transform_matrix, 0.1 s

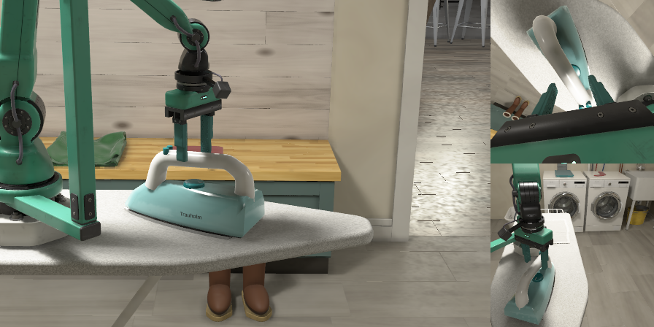R 254 -187 1025, 0 0 -100, -99 -13 0, 60. Camera -750 -1281 1475, 69 66 -30, 69 -72 2
matrix: 0.131 -0.991 0.002 0.254 -0.991 -0.131 -0.002 -0.187 0.002 -0.002 -1.000 1.025; gripper: 0.060

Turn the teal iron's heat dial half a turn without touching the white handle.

matrix: 0.129 -0.989 0.066 0.249 -0.990 -0.133 -0.053 -0.183 0.061 -0.059 -0.996 1.082; gripper: 0.075
